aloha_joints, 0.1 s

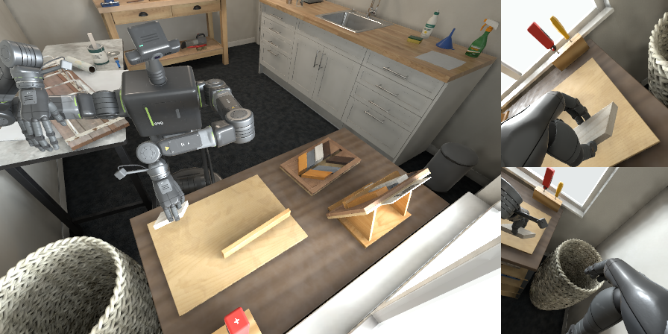R joints 144 75 -71 126 -73 109 -126, 328 -303 314, 0 0 -100, 100 0 0, 96, tips 15 -12 123, 21 106 124, 4 106 125, -13 107 122, -28 104 102. L joints 111 10 -94 97 62 -95 103, 537 -25 83, 0 0 -100, -95 -30 0, 33, tips 15 -23 124, 24 -71 125, 6 -71 125, -10 -40 57, -21 -40 52. Torso joints 158. Base. Camera 1029 107 794, -65 20 -73, 26 96 3
[1.934, 0.174, -1.649, 1.687, 1.089, -1.656, 1.798, 0.35, 0.015, -0.023, 0.124, 0.024, -0.071, 0.125, 0.006, -0.071, 0.125, -0.010, -0.040, 0.057, -0.021, -0.040, 0.052, 2.519, 1.313, -1.236, 2.207, -1.282, 1.900, -2.196, 1.00, 0.015, -0.012, 0.123, 0.021, 0.106, 0.124, 0.004, 0.106, 0.125, -0.013, 0.107, 0.122, -0.028, 0.104, 0.102, 0.158, 0.000, 0.000, 0.000]

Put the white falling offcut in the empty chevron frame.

[1.957, 0.338, -1.621, 1.835, 1.099, -1.647, 1.727, 0.19, 0.016, -0.039, 0.121, 0.023, -0.061, 0.123, 0.005, -0.063, 0.123, -0.010, -0.041, 0.057, -0.021, -0.041, 0.051, 2.519, 1.311, -1.236, 2.207, -1.283, 1.900, -2.195, 1.00, 0.015, -0.012, 0.123, 0.021, 0.106, 0.124, 0.004, 0.106, 0.125, -0.013, 0.107, 0.122, -0.028, 0.104, 0.102, 0.158, 0.000, 0.000, 0.000]
